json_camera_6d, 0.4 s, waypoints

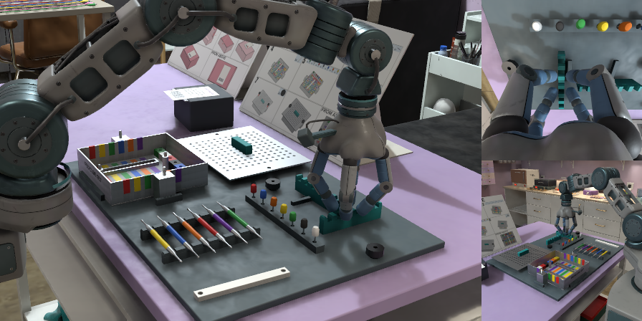R 177 71 1098, -2 92 39, 24 -38 90, 29, tips 0 -24 158, 24 0 157, 0 24 157, -24 0 157. Base. Camera 544, 2 -92 -39
{"arm": {"position": [0.177, 0.071, 1.098], "rotation": [-0.971, -0.113, 0.212, 0.239, -0.375, 0.895], "gripper": 0.029, "thumb": [0.000, -0.024, 0.158], "index": [0.024, 0.000, 0.157], "middle": [0.000, 0.024, 0.157], "ring": [-0.024, 0.000, 0.157]}, "base": [0.000, 0.000, 0.000]}

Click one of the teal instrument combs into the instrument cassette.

{"arm": {"position": [0.176, 0.078, 1.100], "rotation": [-0.971, -0.112, 0.213, 0.239, -0.376, 0.895], "gripper": 0.029, "thumb": [0.000, -0.024, 0.158], "index": [0.024, 0.000, 0.157], "middle": [0.000, 0.024, 0.157], "ring": [-0.024, 0.000, 0.157]}, "base": [0.000, 0.000, 0.000]}
